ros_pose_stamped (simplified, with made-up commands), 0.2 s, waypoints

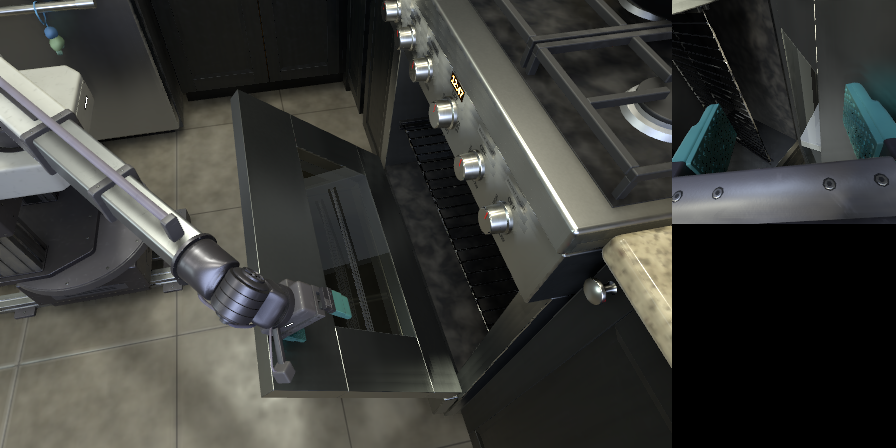R 624 -571 567, 62 1 -78, -78 -1 -62, 93. Base. Camera 588 -881 1304, 11 56 -82, 98 -20 0
pose: {position: {x: 0.6235, y: -0.5711, z: 0.5675}, orientation: {x: -0.670, y: 0.664, z: -0.231, w: 0.236}}
gripper: {position: 0.0934}
base: {forward: 0.0000, left: 0.0000, turn_left: 0.000}

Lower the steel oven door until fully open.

pose: {position: {x: 0.6235, y: -0.5711, z: 0.5375}, orientation: {x: -0.665, y: 0.663, z: -0.242, w: 0.244}}
gripper: {position: 0.0940}
base: {forward: -0.0004, left: 0.0000, turn_left: 0.000}
